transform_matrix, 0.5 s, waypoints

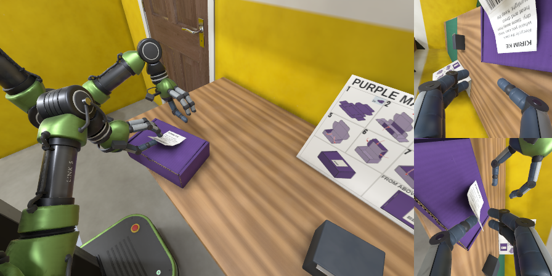R 369 -24 964, 83 -3 -56, 56 -2 83, 18, tips 0 -18 146, 12 17 147, -12 16 147. L 513 12 955, 11 -84 -53, -7 52 -85, 50, tips 0 35 145, 12 -32 146, -12 -33 147. Base. Camera 247 -448 1371, 42 56 -71, 78 -63 -3
right matrix: 0.032 0.557 0.830 0.369 0.999 -0.018 -0.027 -0.024 0.000 0.830 -0.558 0.964; gripper: 0.018; thumb: 0.000 -0.018 0.146; index: 0.012 0.017 0.147; middle: -0.012 0.016 0.147
left matrix: -0.992 -0.069 0.106 0.513 -0.127 0.525 -0.842 0.012 0.003 -0.848 -0.529 0.955; gripper: 0.050; thumb: 0.000 0.035 0.145; index: 0.012 -0.032 0.146; middle: -0.012 -0.033 0.147
base: 0.000 0.000 0.000

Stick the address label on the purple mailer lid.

right matrix: 0.060 0.398 0.915 0.357 0.998 -0.028 -0.054 -0.017 0.004 0.917 -0.399 0.942; middle: -0.012 0.017 0.147
left matrix: -0.992 -0.069 0.104 0.473 -0.124 0.523 -0.843 0.006 0.004 -0.849 -0.528 0.956; thumb: 0.000 0.035 0.146; index: 0.012 -0.033 0.146
